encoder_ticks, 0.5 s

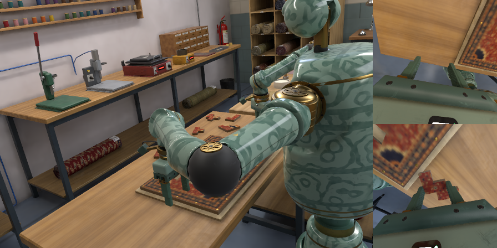R joints 103 67 -115 124 108 -88 28, 377 -300 944, -1 0 -100, 83 -56 0, 54. L joints 103 89 -99 129 -125 107 5, 331 391 1014, -1 0 -100, 0 -100 0, 69. Torso joints 352. Base. Camera -181 964 1511, 58 -73 -36, -81 -58 -12
3223,2805,744,3458,3276,1050,2365,54,3216,3063,927,3515,623,3271,2109,69,352,0,0,2048

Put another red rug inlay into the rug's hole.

3168,2633,818,3346,3307,1038,1944,44,3216,3063,927,3515,624,3271,2109,69,352,0,0,2048
